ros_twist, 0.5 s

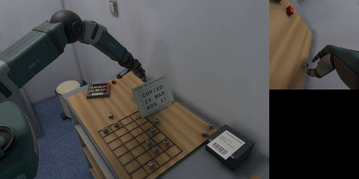R 751 271 63, 43 -29 -85, 54 84 -2, 16, tips 16 25 125, 15 69 126, 6 43 74. Base. Camera 207 -482 655, 43 69 -58, 82 -57 -6

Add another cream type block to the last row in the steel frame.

twist: {linear: {x: 0.008, y: 0.002, z: -0.006}, angular: {x: -0.07, y: -0.03, z: 0.09}}
gripper: {position: 0.016}
thumb: {thumb_x: 0.000, thumb_y: 0.000, thumb_z: 0.000}
index: {index_x: 0.000, index_y: 0.000, index_z: 0.000}
middle: {middle_x: 0.000, middle_y: 0.000, middle_z: 0.000}
cmd_vel: {linear: {x: 0.000, y: 0.000}, angular: {z: 0.000}}
